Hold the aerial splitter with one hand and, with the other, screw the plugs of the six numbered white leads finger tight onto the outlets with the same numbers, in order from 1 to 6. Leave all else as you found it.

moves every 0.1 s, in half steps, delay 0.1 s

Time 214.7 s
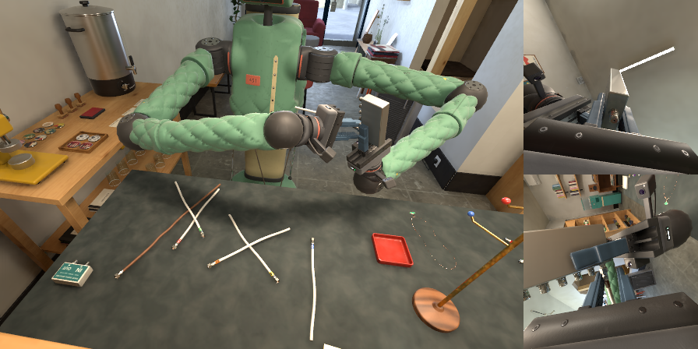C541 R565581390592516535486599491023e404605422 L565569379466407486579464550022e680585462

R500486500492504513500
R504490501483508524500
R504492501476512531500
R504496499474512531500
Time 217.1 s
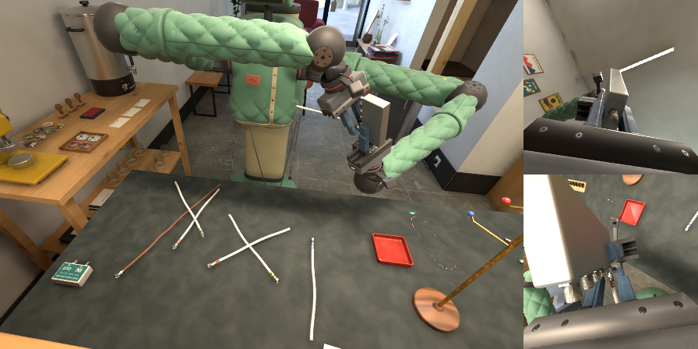C541 R565580389554584495425545452022e412535427 L565569379466407486579464549022e680585462

R497498503482500529500
R494498500480500529500
R496496501480502529500
R496496501482502529500
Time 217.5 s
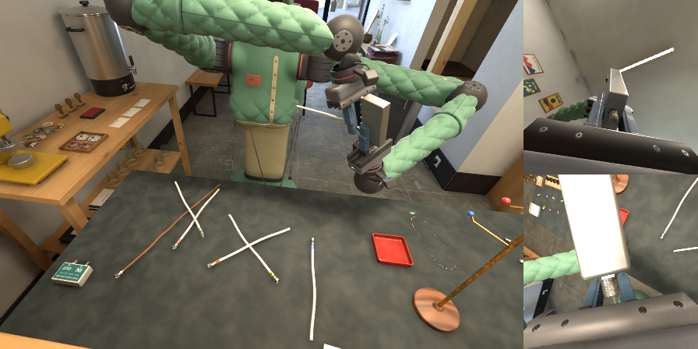C541 R564581388535592483417522448022e422522431 L565569379466407486579464549022e680585462

R497496503489500518500
R496496501
hold
hold
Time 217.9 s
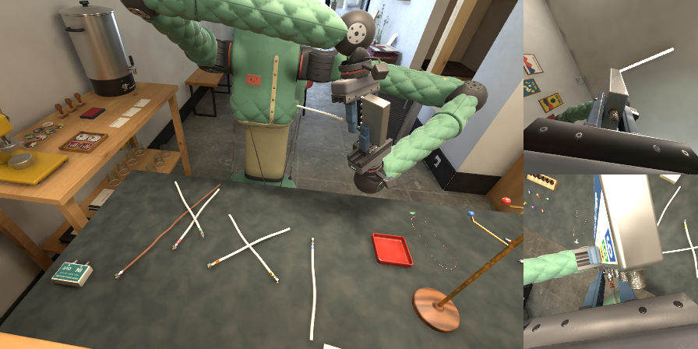C541 R564581388525594477416509447022e428514434 L566569380466407486579464549022e680585462

hold
hold
R499496504498500501478
hold
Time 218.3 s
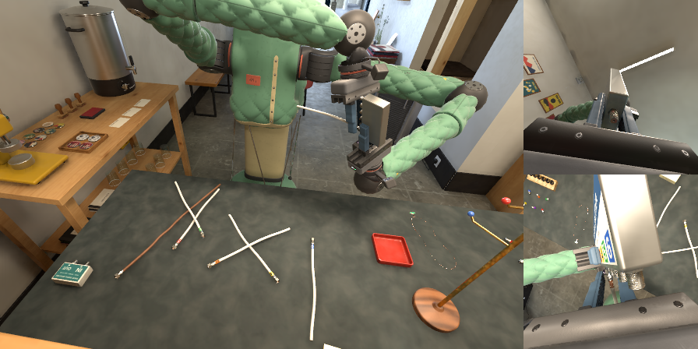C541 R564580388525594477416509447022e429514434 L565569380466407486579464549022e680585462

hold
hold
hold
hold
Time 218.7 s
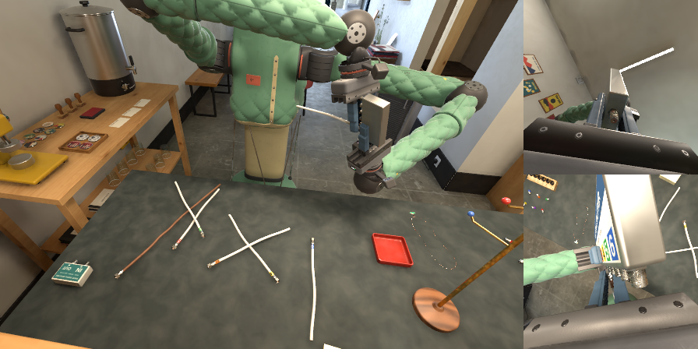C541 R564580388525594477416509447011e429514434 L565569379466407486579464549022e680585462

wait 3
R499496503507500489500
R499496503516500476500
R499498503520500471500
R497498503519500469500
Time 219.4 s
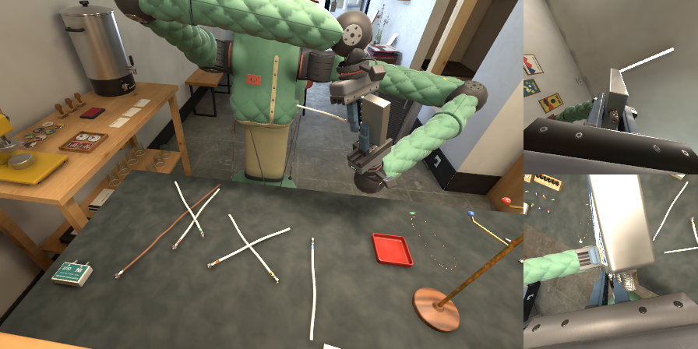C541 R564580389529593480416515447011e425518432 L566569380466407486579464549022e680585462

R499498504518500469500
R501496504518500469500
R502496506519500469500
R501496504519500469500
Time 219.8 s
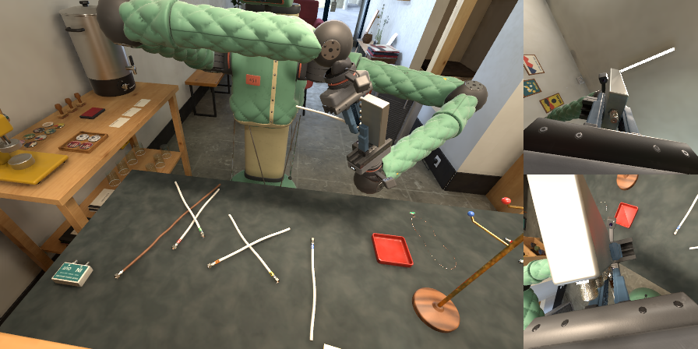C541 R565580389551586493423542451010e415531428 L565569379466407485579463550022e680585462

R499496504520500471500e471580480
R499496504519500469500
R502496506519500469500
R501496504519500469500
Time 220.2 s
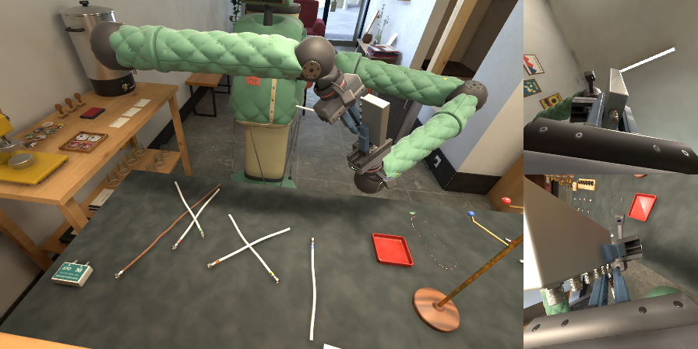C541 R565580389568573504434563459011e407546425 L565569379466407485579463549022e680584462

R501494504519500469500
R499494504518500471500
R499496503510500480500
R499496503
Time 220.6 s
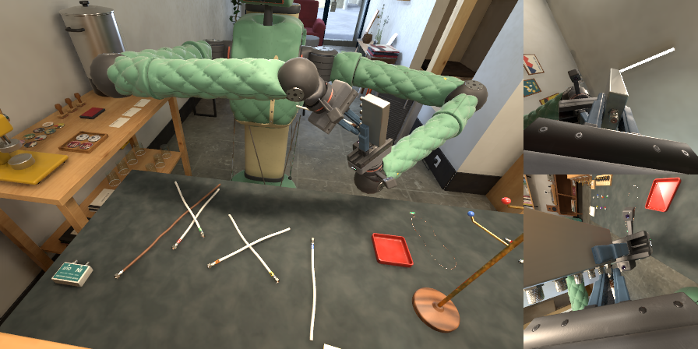C541 R565580389582556513450580468012e401563423 L565569379466407486579463549022e680584462

hold
hold
hold
hold
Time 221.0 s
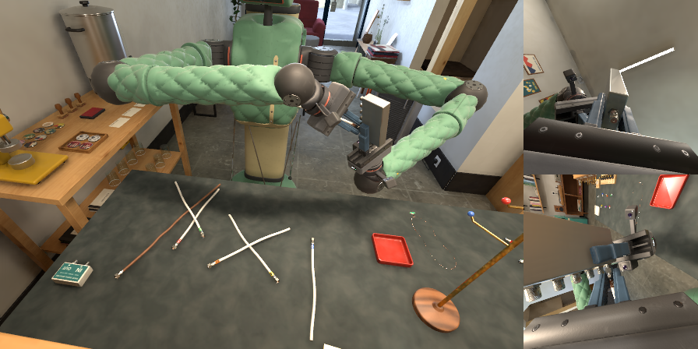C541 R565580389583553514453583469011e401566423 L565569379466407486579463549022e680584462

R496496501502500499515
hold
R499496503
hold
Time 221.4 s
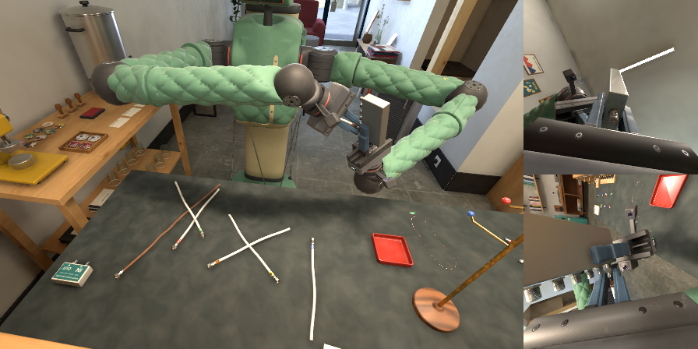C541 R565580389583553515453583470017e401567422 L565569379466407486579463549022e680584462

hold
hold
R477484499498500501496
R454472494
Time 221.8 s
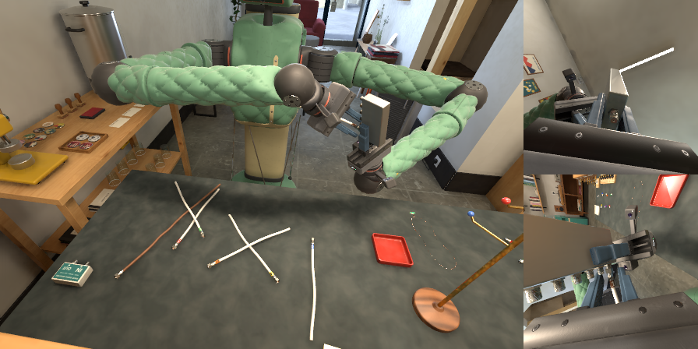C541 R565580389584553515453583470026e401567422 L565569379466407486579464549022e680584462

R427466481
R415472470
R405482459
R406496454500502500500
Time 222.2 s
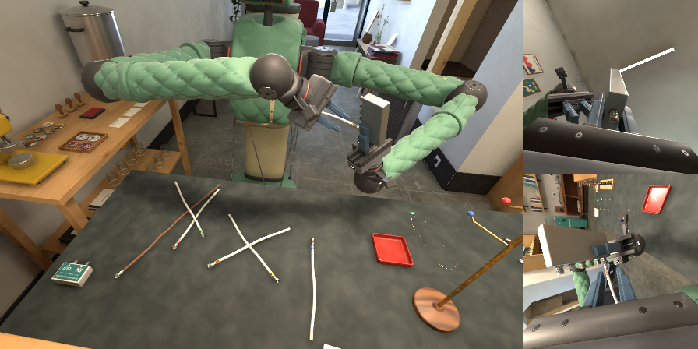C541 R550574384583553514452582469022e392567426 L565569380466407486579464549022e680584462

R403512453500506506500
R403528459500510513500
R406546469498514521500
R410560474498518528500
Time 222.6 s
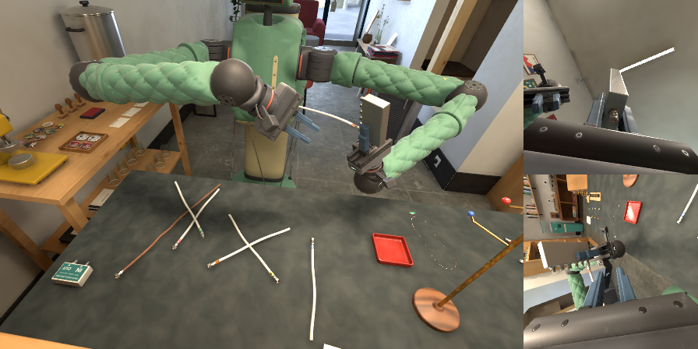C541 R531578375581558510446580472022e380569431 L565569379466407486579464549022e680584462

R411566476499522530500
R409568477497524530500e467466527
R402570476498524532500e469460529
R405566478498522532500e479468521
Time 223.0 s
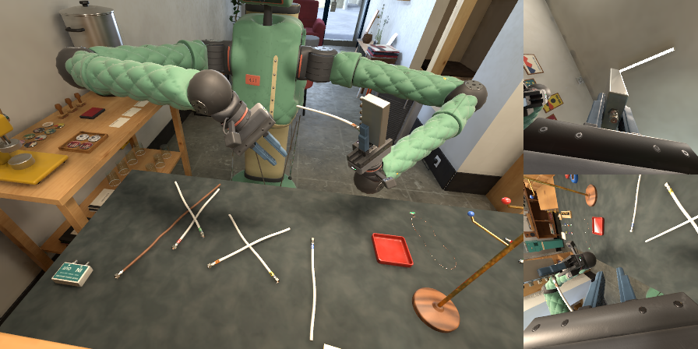C541 R512593369568574497427566481022e370563439 L565569379466407486579464549022e680585462

R404568476498522532500e483476518
R407568477498522532500e488478514
R405568478498524532500
R403566478498524532500
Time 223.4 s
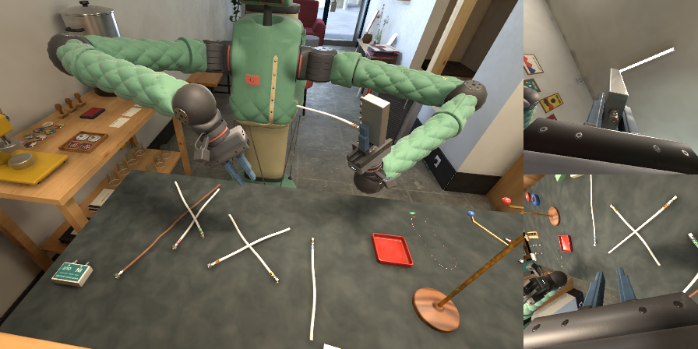C541 R493607364548587487412548493022e364556445 L565569379466407486579464549022e680585462

R405566480500522532500
R404564480498522532500
R403566478498524532500e504488501
R404564480498524532500e510488497
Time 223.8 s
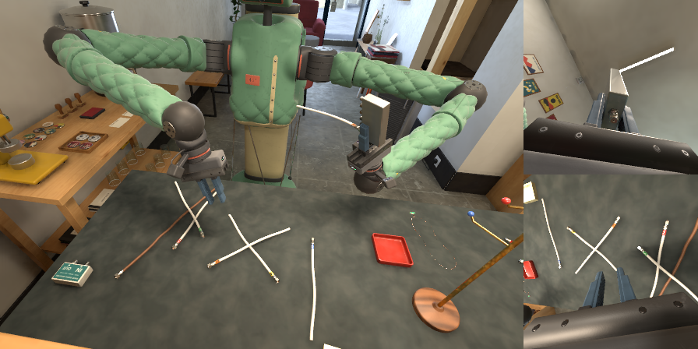C541 R473622359525595480404527508022e361552448 L565569379466407486579464549022e680585462

R405564480498522532500e512494492
R410560482499522530500e512500490
R422550485498518526500e515502487
R442536489498514520500
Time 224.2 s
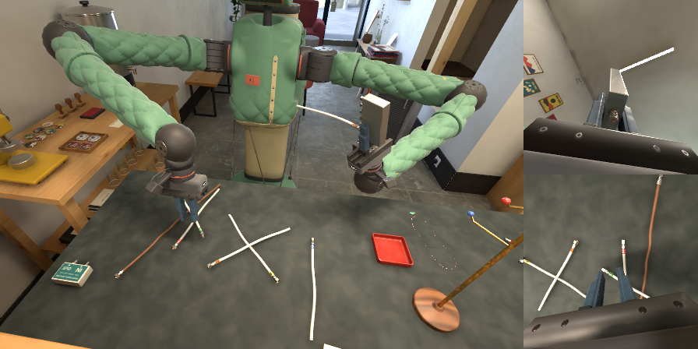C541 R454635355501597477403507524022e361549449 L565569379466407486579464549022e680585462

R467518496499508511500
R487506500
hold
hold
R499496503
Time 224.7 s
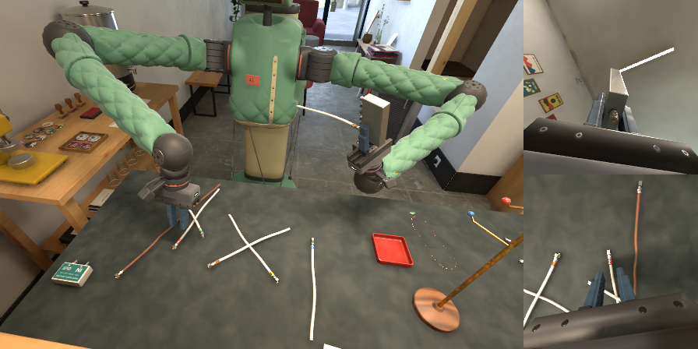C541 R448639354494597477404501528022e361549449 L565569380466407486579464549022e680585462

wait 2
R496510495500504500500
R493524485500506500500
R493538479500508500500
R493542477500510500500
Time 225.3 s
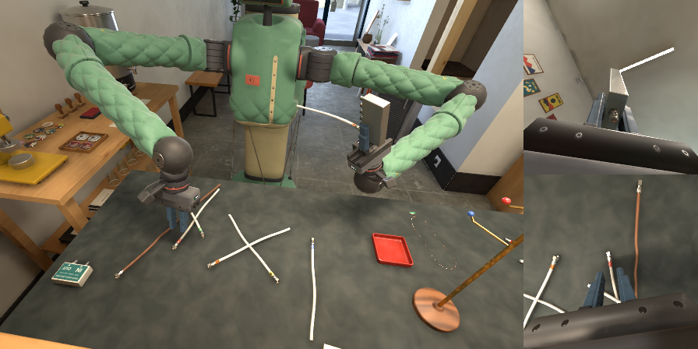C541 R448642352493597477405500530022e362550447 L565569380466407486579464549022e680585462

R495540483500508500500
R495528491498506501500
R496518499
R496510501
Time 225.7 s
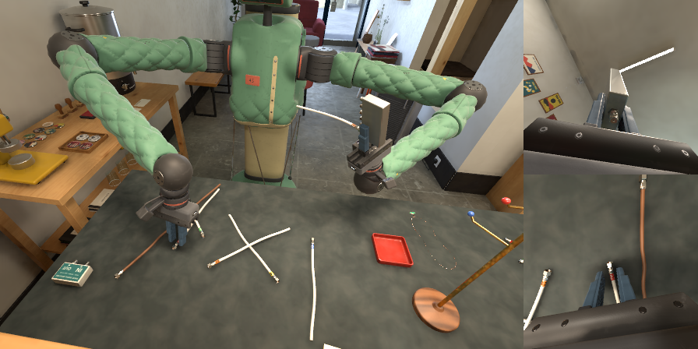C541 R447650348492597477407500536022e365555444 L565569379466407486579464549022e680585462

R499504503
R499500503
hold
hold
hold
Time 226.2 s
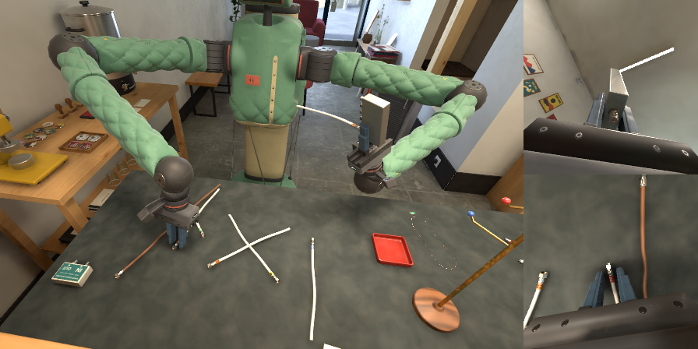C541 R447651348491597477407500536022e365556444 L565569380466407486579464549022e680585462

R499500503500500500478
hold
hold
hold
hold
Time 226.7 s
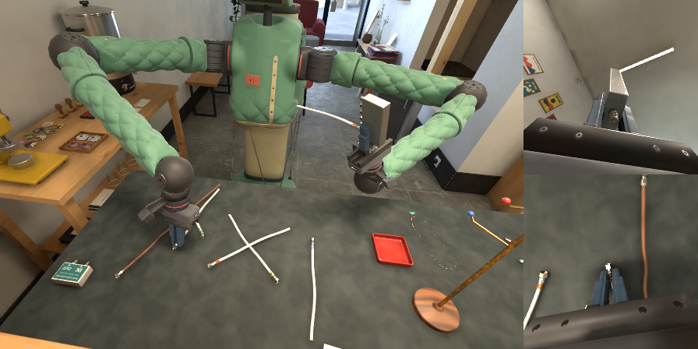C541 R447651348491597477407500536007e365556444 L565569379466407486579464549022e680585462

hold
R496496493e517504486
R492492482
R489486464
R486486450
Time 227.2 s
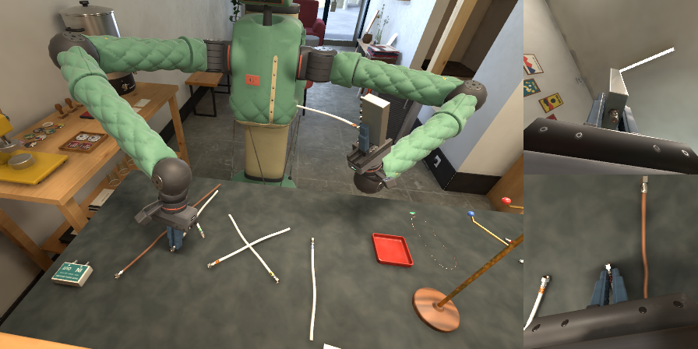C541 R446651345491597477407500536007e366555443 L565569379466407486579464549022e680585462

R481486435
R478488425
R478486419e547522464
R483484419
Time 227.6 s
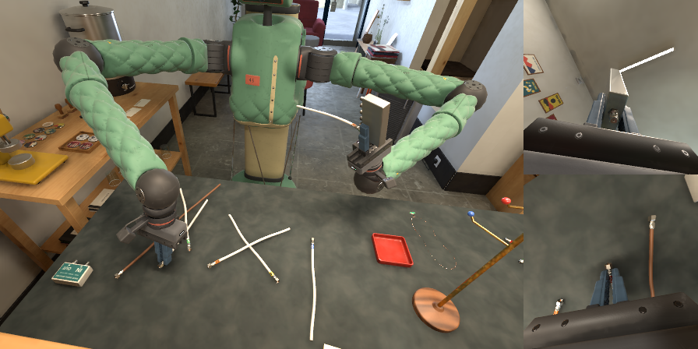C541 R442649331491597478407500536007e370558440 L565569379466407486579464549022e680585462

R488476424
R495468430
R499466444
R501472458
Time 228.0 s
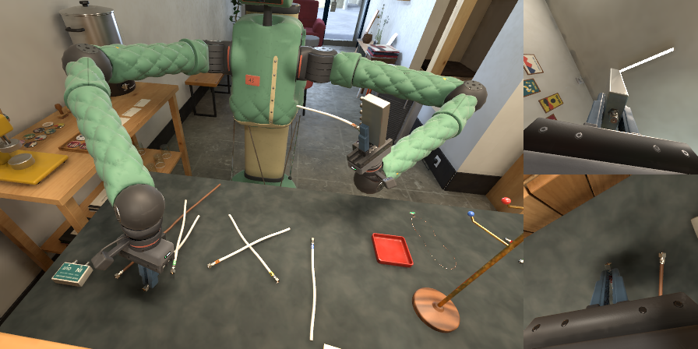C541 R441644315491597477407500536007e379560434 L565569379466407486579464549022e680585462

R502482479
hold
hold
hold
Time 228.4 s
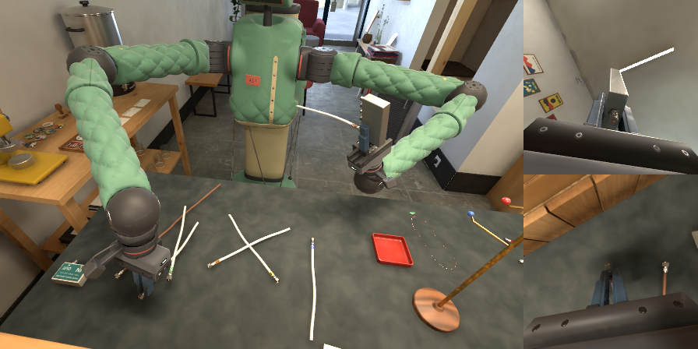C541 R441642311491597477407500536007e383560432 L565569379466407486579464549022e680585462

hold
hold
R494502502500510500500
R488508502500522500500
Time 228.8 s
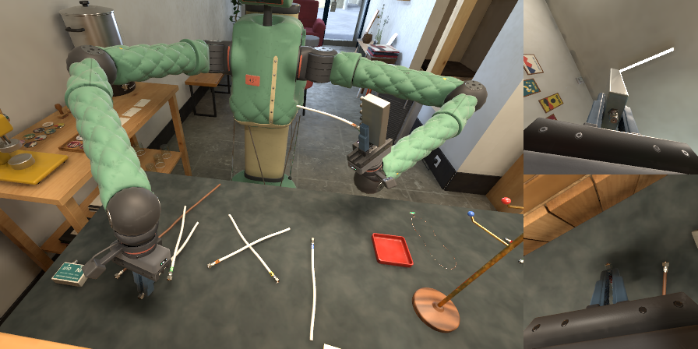C541 R441642311491597477407500536007e383560431 L565569379466407486579464549022e680585462

R484514503500530500500
R484516503500534500500
R484516503500538500500
R484516503500536500500e530516482
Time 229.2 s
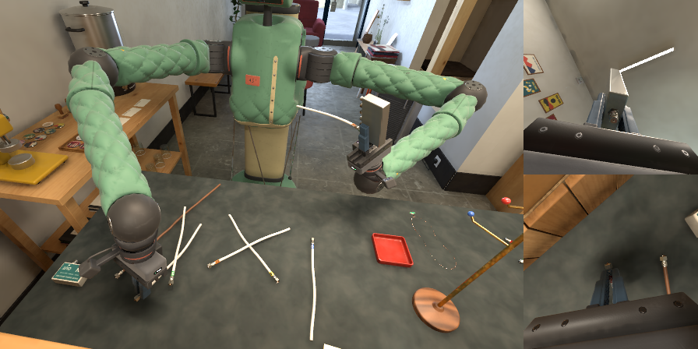C541 R438645311486597480417500556007e384561431 L565569379466407486579464549022e680585462

R487518504500530500500
R489518504500520500500
R492516502500510500500
R496512501
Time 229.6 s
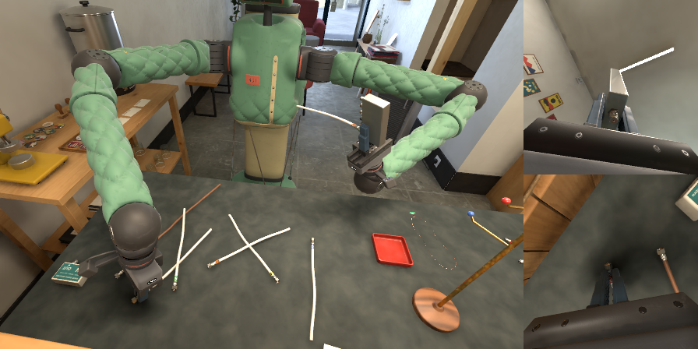C541 R436650311483597483429500570007e386562429 L565569379466407486579464549022e680585462

R499506503
hold
hold
hold
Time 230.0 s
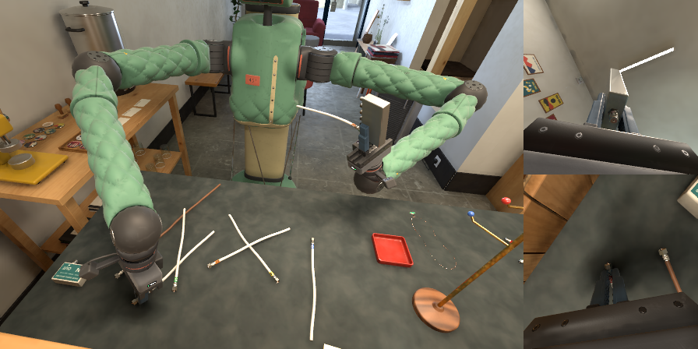C541 R436651311483597483429500571007e387563429 L565569379466407486579464549022e680585462

hold
R499498503500500500515
hold
hold
hold
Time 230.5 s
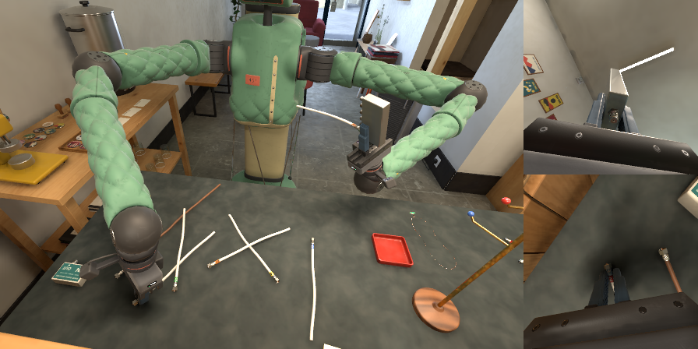C541 R436651311482597483429500571021e387563429 L565569379466407486579464549022e680585462

hold
hold
hold
hold
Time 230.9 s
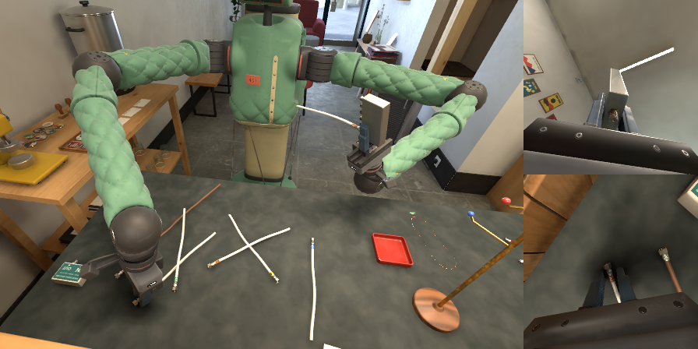C541 R436651311482597483429500571022e387563429 L565569379466407486579464549022e680585462

hold
hold
R499478503
R499460503
R502448506499494498500
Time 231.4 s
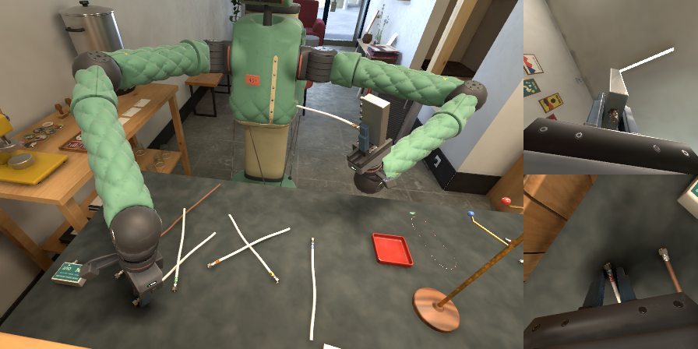C541 R436651311482597483429499571022e387562429 L565569379466407486579464549022e680585462

R506452511499486498500
R511464515502476499500
R517480520504468499500
R521490521504464499500
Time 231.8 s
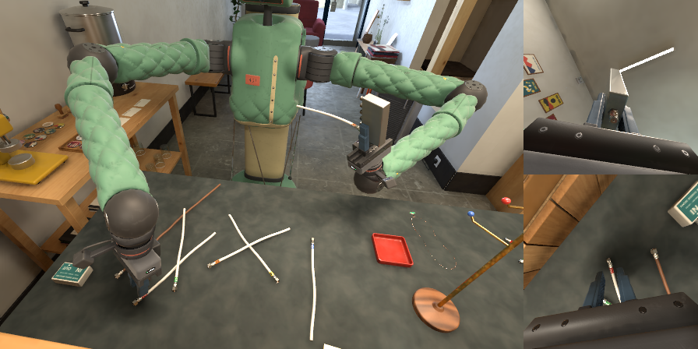C541 R437642312484597482425500566022e384558431 L565569380466407486579464549022e680585462

R522492522502462499500
R522492522502462499500
R521492525504462499500
R522494522504462499500e503510497
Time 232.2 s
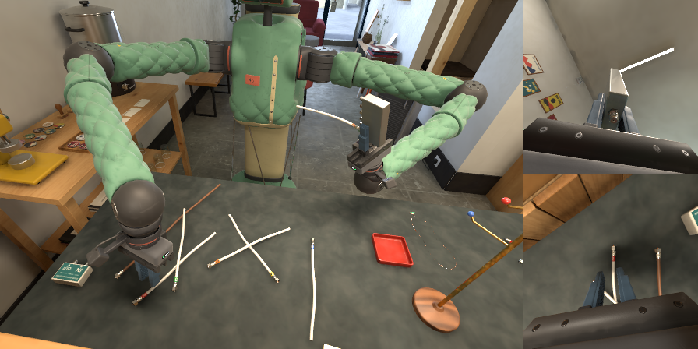C541 R442640317490598480409499541022e381558433 L565569379466407486579464549022e680585462

R522494524503460497500
R522492524503460497500
R521494525504462499500
R522494522504464499500
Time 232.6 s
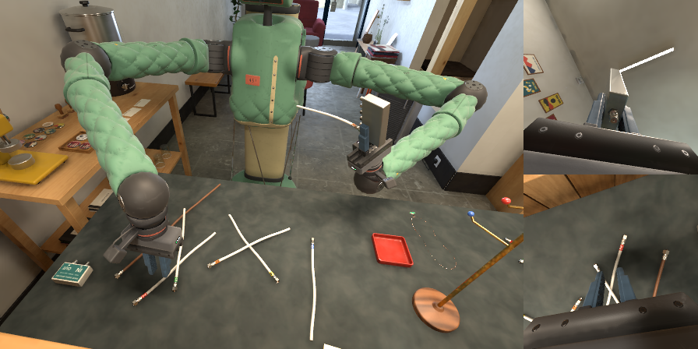C541 R447639321497598481401499514022e378558435 L565569379466407486579464549022e680585462

R522494522504464499500
R517494520502468499500
R511494515502476499500
R506496511502486499500
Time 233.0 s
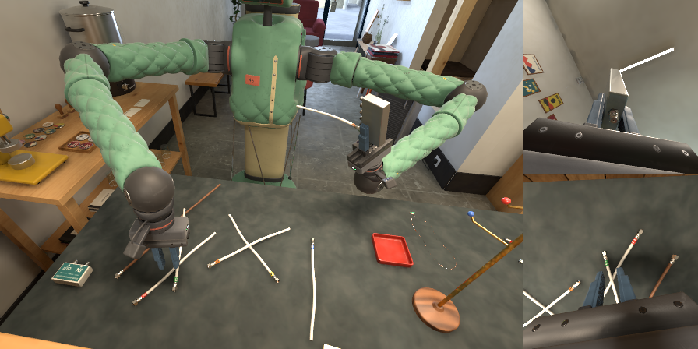C541 R451639325501599483401500489022e376559436 L565569379466407486579464549022e680585462

hold
hold
hold
hold
R500510494496504499500
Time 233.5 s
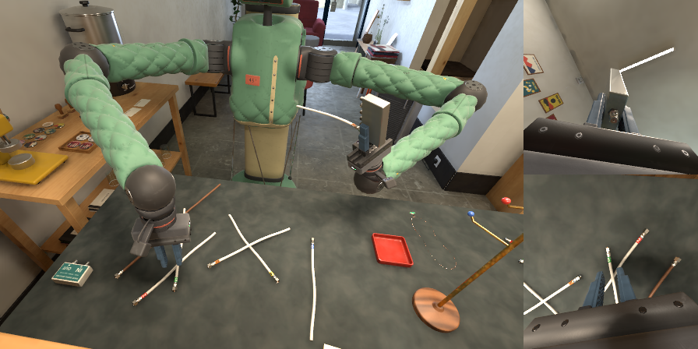C541 R452639326503599484402500483022e376559436 L565569379466407486579464549022e680585462

R501524485493506498500
R503540478491508497500
R505542475489510497500
R504538480491508499500
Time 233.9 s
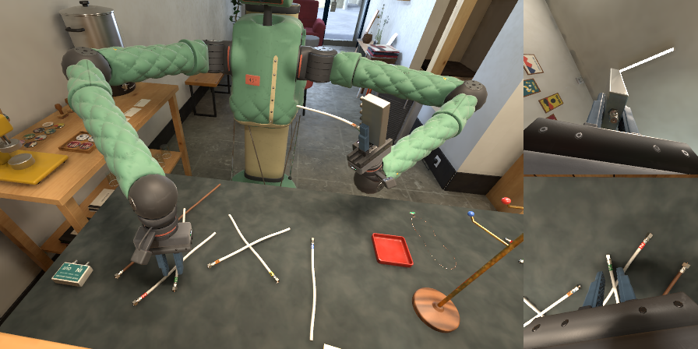C541 R453645322503598479401500487022e376562435 L565569379466407486579464549022e680585462

R503526489496504499500e524520484
R499518496
R498508501
R497504503
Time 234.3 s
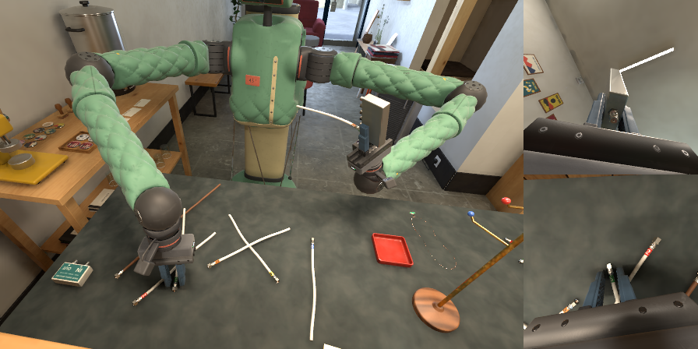C541 R453650320503597476401500490022e379565433 L565569379466407486579464549022e680585462

R499500503
R499498503
hold
hold
R499496503498500501478
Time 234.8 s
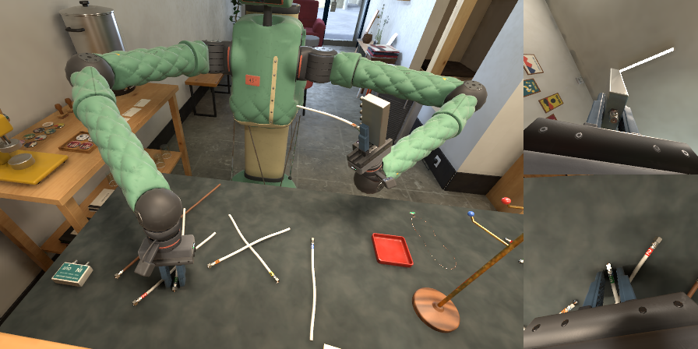C541 R453651320503597476401500490022e379565433 L565569379466407486579464549022e680585462

hold
hold
hold
hold
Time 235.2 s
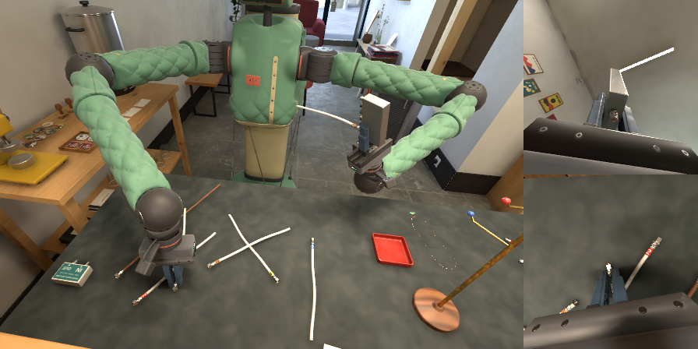C541 R453651320503597476401500490007e378565433 L565569379466407486579464549022e680585462

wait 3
R499482503
R499464503
R497446505
R497442509
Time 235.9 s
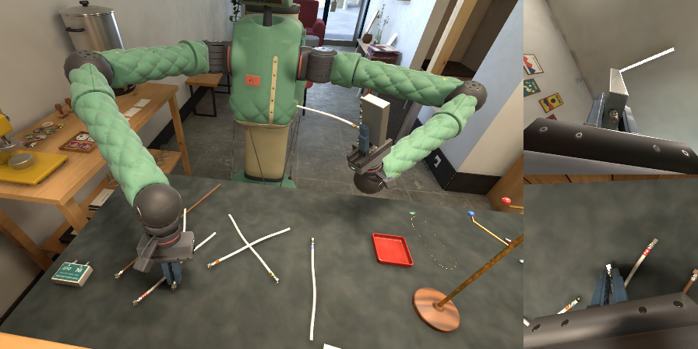C541 R453647320503597475401500490007e378564433 L565569379466407486579464549022e680585462

R493448523500496500500
R490460541500490500500
R485478564502486499500
R481492579502482499500
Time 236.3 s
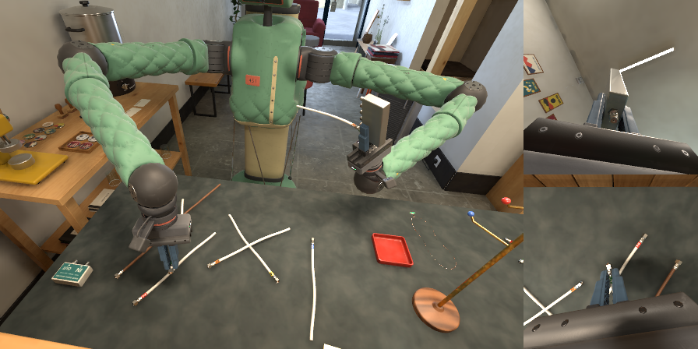C541 R452638326503597475401500485007e374559437 L565569379466407486579464549022e680585462

R481500586500480500500e450500535
R481502586500480500500e451500537
R486508574502484499500e461508529
R488516554502488499500e476516516
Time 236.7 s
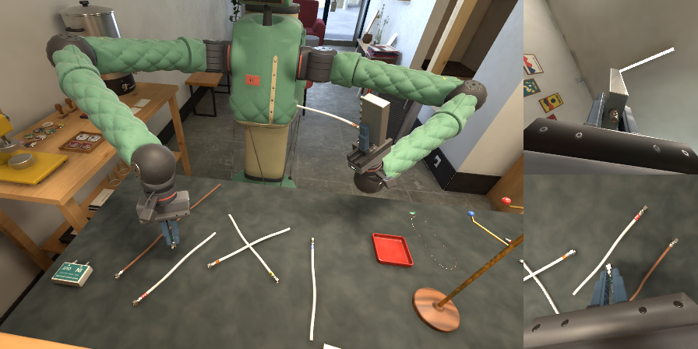C541 R448638343507597476404500472007e362557446 L565569380466407486579464549022e680585462

R493526530
R496534514
R497538505
R499536504
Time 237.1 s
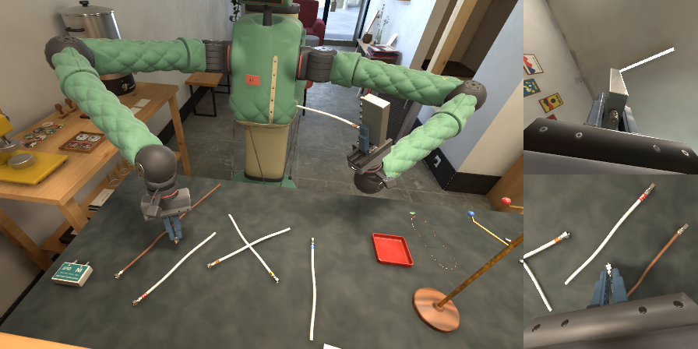C541 R447645348508597477405500469007e357559449 L565569379466407486579464549022e680585462

R499528503
R499520503
R499510503
R499502503
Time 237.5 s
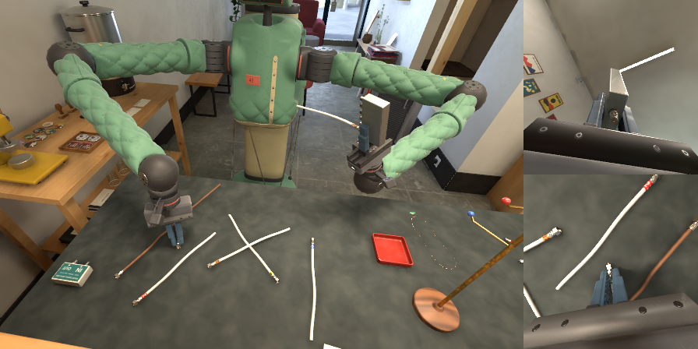C541 R447651348508597477405500469007e357562448 L565569379466407486579464549022e680585462

hold
hold
R499498503500498500515
hold
hold
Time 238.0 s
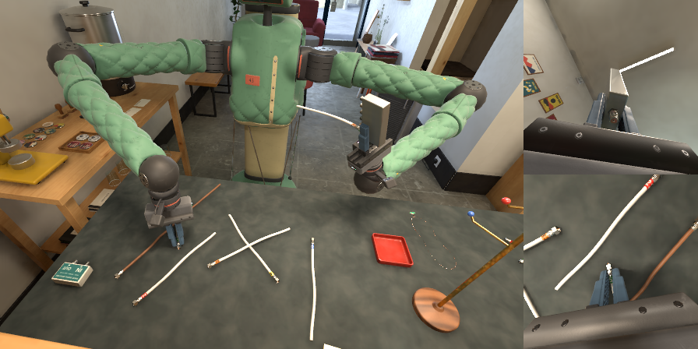C541 R447651348508597477405500468019e357563448 L565569380466407486579464549022e680585462

hold
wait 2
R498478501
R498458501499502498500
R496448495499508498500e511482494
